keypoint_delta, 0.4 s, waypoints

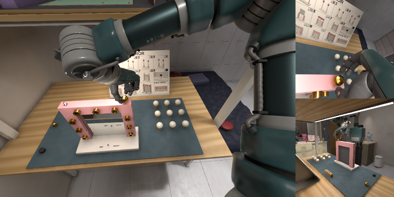R -83 292 307, 0 100 -1, 43 0 90, 32, tips 14 24 124, 24 70 126, 6 70 125, -10 41 61, -22 40 55. Base. Head -17 45. Camera 593, 0 71 71, 100 0 0

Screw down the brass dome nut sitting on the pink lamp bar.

R502503500548500497452501504t500500500i500501500m501500500r500499505l500499504 B500500500
